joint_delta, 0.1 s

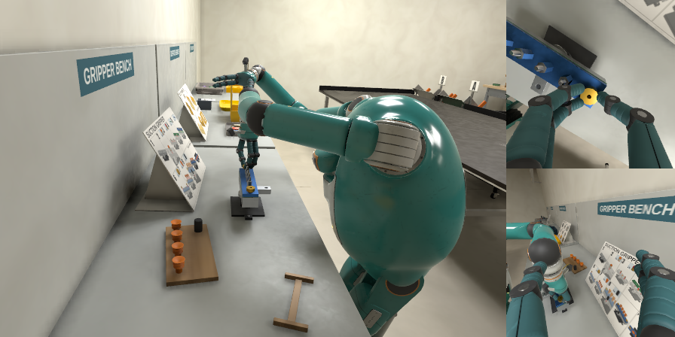R joints 53 59 9 79 -54 85 -140, 523 -285 378, 24 96 -13, 97 -24 3, 126, tips 0 -75 146, 12 74 147, -12 74 147. L joints 108 6 -72 61 -89 100 31, 430 -132 123, -3 15 -99, 69 -71 -13, 17, tips 0 17 145, 12 -17 146, -12 -17 146. Torso joints 470. Base. Camera 222 1000 536, 15 -93 -35, -98 -18 5

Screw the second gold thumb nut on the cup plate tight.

R500500500502500499501500 L498501503507495504232486t500491497i500505498m500507497 B500500500
